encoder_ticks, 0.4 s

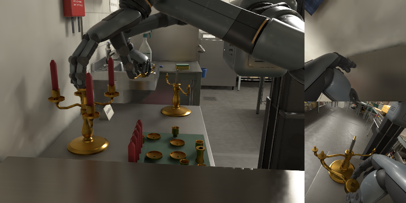R joints 74 68 -79 95 115 -107 -115, 479 -312 1001, -3 -27 -96, -96 28 -4, 15, tips 17 25 123, 25 68 124, 6 45 63, -14 43 57. L joints -14 76 31 126 57 -92 56, 462 489 1162, 0 0 -100, -82 -58 0, 96, tips 17 13 122, 29 -106 123, 6 -107 125, -18 -107 121. Torso joints 716. Base. Camera 321 1035 1280, 8 -95 -30, -100 -8 1
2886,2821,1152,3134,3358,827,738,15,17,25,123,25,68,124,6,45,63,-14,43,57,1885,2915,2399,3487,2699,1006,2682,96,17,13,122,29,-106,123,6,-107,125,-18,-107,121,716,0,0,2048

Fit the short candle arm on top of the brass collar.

2897,3007,1185,3316,3501,884,928,0,20,42,119,25,53,120,6,45,63,-13,43,57,1883,2914,2398,3487,2696,1008,2682,96,17,13,122,29,-106,123,6,-107,125,-18,-107,121,717,0,0,2048
